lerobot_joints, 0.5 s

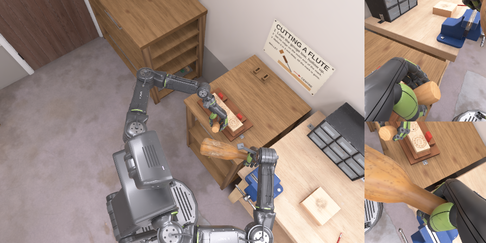R joints 89 26 -77 88 92 -88 19, 472 -54 1070, -37 -20 -91, 62 67 -40, 0, tips 14 47 121, 21 45 123, 5 43 121, -13 47 122, -27 47 108. L joints 70 66 -78 103 111 -50 8, 444 192 989, -35 -45 -82, -86 50 9, 30, tips -5 -22 121, 21 -66 124, 4 -69 126, -12 -71 122, -27 -65 109. Torso joints 465. Base. Camera 95 -264 2278, 14 39 -91, 93 -38 -2
{"right_j1.pos": 89.4, "right_j2.pos": 26.0, "right_j3.pos": -76.9, "right_j4.pos": 88.1, "right_j5.pos": 91.6, "right_j6.pos": -87.9, "right_j7.pos": 18.9, "right_grip.pos": 0, "right_thumb_x.pos": 14.4, "right_thumb_y.pos": 47.3, "right_thumb_z.pos": 120.6, "right_index_x.pos": 21.3, "right_index_y.pos": 44.7, "right_index_z.pos": 123.3, "right_middle_x.pos": 4.7, "right_middle_y.pos": 42.9, "right_middle_z.pos": 121.5, "right_ring_x.pos": -12.7, "right_ring_y.pos": 46.6, "right_ring_z.pos": 121.7, "right_little_x.pos": -26.9, "right_little_y.pos": 47.3, "right_little_z.pos": 108.3, "left_j1.pos": 70.2, "left_j2.pos": 66.0, "left_j3.pos": -78.0, "left_j4.pos": 103.5, "left_j5.pos": 110.6, "left_j6.pos": -50.2, "left_j7.pos": 7.7, "left_grip.pos": 32, "left_thumb_x.pos": -5.0, "left_thumb_y.pos": -22.2, "left_thumb_z.pos": 121.3, "left_index_x.pos": 20.8, "left_index_y.pos": -66.0, "left_index_z.pos": 124.4, "left_middle_x.pos": 4.2, "left_middle_y.pos": -68.8, "left_middle_z.pos": 125.5, "left_ring_x.pos": -11.9, "left_ring_y.pos": -71.1, "left_ring_z.pos": 122.1, "left_little_x.pos": -27.0, "left_little_y.pos": -64.9, "left_little_z.pos": 109.4, "t1.pos": 464.9, "forward.pos": 0.0, "left.pos": 0.0, "turn_left.pos": 0.0}

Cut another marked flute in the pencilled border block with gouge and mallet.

{"right_j1.pos": 89.1, "right_j2.pos": 26.2, "right_j3.pos": -76.3, "right_j4.pos": 87.5, "right_j5.pos": 92.6, "right_j6.pos": -87.8, "right_j7.pos": 18.4, "right_grip.pos": 0, "right_thumb_x.pos": 24.2, "right_thumb_y.pos": 81.7, "right_thumb_z.pos": 99.4, "right_index_x.pos": 16.7, "right_index_y.pos": 12.8, "right_index_z.pos": 100.6, "right_middle_x.pos": 5.3, "right_middle_y.pos": 35.6, "right_middle_z.pos": 117.4, "right_ring_x.pos": -12.8, "right_ring_y.pos": 46.6, "right_ring_z.pos": 121.7, "right_little_x.pos": -26.7, "right_little_y.pos": 46.6, "right_little_z.pos": 108.1, "left_j1.pos": 74.0, "left_j2.pos": 64.8, "left_j3.pos": -76.1, "left_j4.pos": 106.7, "left_j5.pos": 108.3, "left_j6.pos": -53.2, "left_j7.pos": 10.0, "left_grip.pos": 13, "left_thumb_x.pos": 3.3, "left_thumb_y.pos": -58.1, "left_thumb_z.pos": 109.4, "left_index_x.pos": 20.5, "left_index_y.pos": -49.0, "left_index_z.pos": 118.9, "left_middle_x.pos": 5.1, "left_middle_y.pos": -57.8, "left_middle_z.pos": 121.5, "left_ring_x.pos": -12.1, "left_ring_y.pos": -67.3, "left_ring_z.pos": 121.0, "left_little_x.pos": -27.7, "left_little_y.pos": -64.8, "left_little_z.pos": 109.4, "t1.pos": 465.0, "forward.pos": 0.0, "left.pos": 0.1, "turn_left.pos": 0.0}
